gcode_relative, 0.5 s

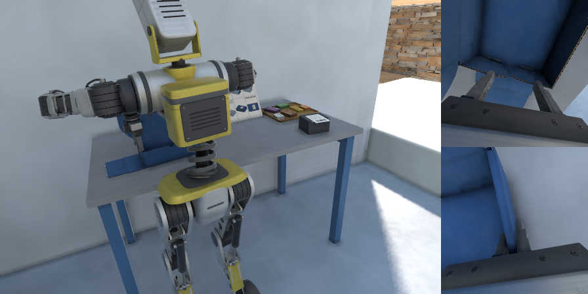R 403 -139 27, 36 -1 -93, -2 -100 0, 9. L 411 120 86, 0 0 -100, -100 -3 0, 76. Base. Camera -783 275 575, 82 -39 -42, -46 -88 -8

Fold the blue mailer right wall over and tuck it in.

T1 G91 G1 X-0.5 Y-0.3 Z-15.7 A0.0 B0.0 C0.0 S8.9
T2 G91 G1 X0.0 Y0.0 Z0.0 A0.0 B0.0 C0.0 S76.5
